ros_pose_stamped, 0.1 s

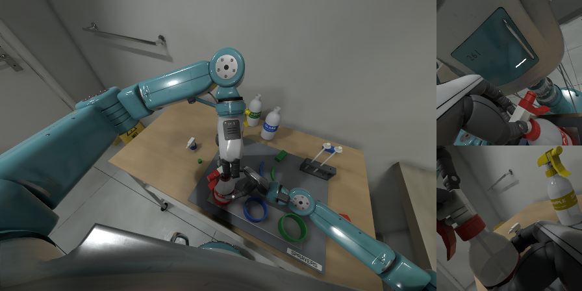R 330 30 932, -36 88 -31, 93 38 0, 66, tips 16 4 124, 22 84 125, 5 85 125. L 324 33 1063, 0 0 -100, 94 35 0, 15, tips 23 -33 124, 20 -67 126, 4 -59 124. Base. Camera 129 15 1396, 61 12 -78, 20 -98 0
right_pose: {position: {x: 0.3304, y: 0.0299, z: 0.9315}, orientation: {x: -0.451, y: -0.672, z: -0.329, w: 0.488}}
right_gripper: {position: 0.0656}
right_thumb: {thumb_x: 0.0159, thumb_y: 0.0038, thumb_z: 0.1244}
right_index: {index_x: 0.0218, index_y: 0.0841, index_z: 0.1252}
right_middle: {middle_x: 0.0048, middle_y: 0.0847, middle_z: 0.1248}
left_pose: {position: {x: 0.3239, y: 0.0329, z: 1.0634}, orientation: {x: 0.572, y: 0.820, z: 0.002, w: 0.001}}
left_gripper: {position: 0.0154}
left_thumb: {thumb_x: 0.0234, thumb_y: -0.0327, thumb_z: 0.1242}
left_index: {index_x: 0.0195, index_y: -0.0668, index_z: 0.1260}
left_middle: {middle_x: 0.0039, middle_y: -0.0593, middle_z: 0.1240}
base: {forward: 0.0000, left: 0.0000, turn_left: 0.000}

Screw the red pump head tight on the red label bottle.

right_pose: {position: {x: 0.3390, y: 0.0070, z: 0.9396}, orientation: {x: -0.450, y: -0.672, z: -0.328, w: 0.489}}
right_gripper: {position: 0.0812}
right_thumb: {thumb_x: 0.0149, thumb_y: -0.0051, thumb_z: 0.1244}
right_index: {index_x: 0.0207, index_y: 0.0964, index_z: 0.1252}
right_middle: {middle_x: 0.0048, middle_y: 0.0962, middle_z: 0.1253}
left_pose: {position: {x: 0.3241, y: 0.0326, z: 1.0840}, orientation: {x: 0.573, y: 0.820, z: 0.002, w: 0.001}}
left_gripper: {position: 0.0328}
left_thumb: {thumb_x: 0.0185, thumb_y: -0.0216, thumb_z: 0.1242}
left_index: {index_x: 0.0200, index_y: -0.0753, index_z: 0.1255}
left_middle: {middle_x: 0.0039, middle_y: -0.0703, middle_z: 0.1250}
